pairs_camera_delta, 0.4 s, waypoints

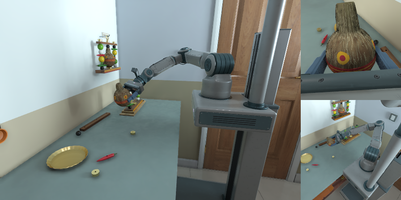R -152 -15 870, -59 63 -51, -78 -28 56, 91. Base. Camera 434, 1 -96 -28

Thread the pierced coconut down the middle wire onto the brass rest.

position x=+43 y=-47 z=+85 rotation rx=-10.2 ry=+9.2 rz=+8.4 grip=-10 | base forward=+0 left=+0 turn_left=+0.0
